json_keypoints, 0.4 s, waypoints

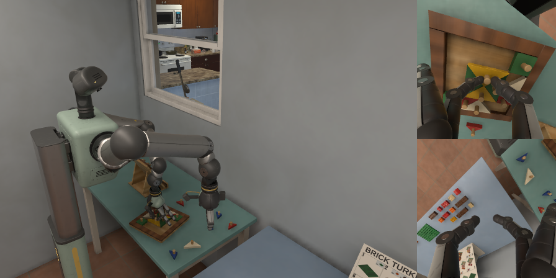R 298 -542 345, 0 -1 -100, 50 87 -1, 24, tips 0 -21 145, 23 103 129, 0 20 147, -23 103 129. L 305 -60 54, -4 1 -100, -49 87 2, 10, tips 0 16 145, 23 -99 133, 0 -11 147, -23 -99 133. Base. Camera -247 -1267 1091, 54 73 -41, 80 -59 1
{"right": {"points": [298.5, -541.1, 464.5, 287.6, -560.9, 344.7, 309.4, -523.0, 344.4], "thumb": [0.0, -21.5, 144.6], "index": [23.0, 102.7, 129.1], "middle": [0.0, 19.9, 146.7], "ring": [-23.0, 102.7, 129.1]}, "left": {"points": [309.2, -60.4, 173.4, 297.4, -46.6, 53.9, 312.2, -72.6, 53.2], "thumb": [0.0, 16.2, 145.0], "index": [23.0, -98.6, 132.8], "middle": [0.0, -11.3, 146.5], "ring": [-23.0, -98.7, 132.7]}, "base": [0.0, 0.0, 0.000]}

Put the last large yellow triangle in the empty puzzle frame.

{"right": {"points": [298.7, -541.3, 464.3, 287.5, -561.2, 344.4, 309.6, -522.9, 344.2], "thumb": [0.0, -21.8, 144.7], "index": [23.0, 102.7, 129.3], "middle": [0.0, 20.3, 146.8], "ring": [-23.0, 102.7, 129.3]}, "left": {"points": [311.5, -60.1, 164.7, 302.3, -50.7, 45.0, 312.1, -68.1, 44.6], "thumb": [0.0, 13.7, 144.2], "index": [23.0, -98.8, 132.8], "middle": [0.0, -7.2, 144.8], "ring": [-23.0, -98.8, 132.9]}, "base": [0.0, -0.2, 0.000]}
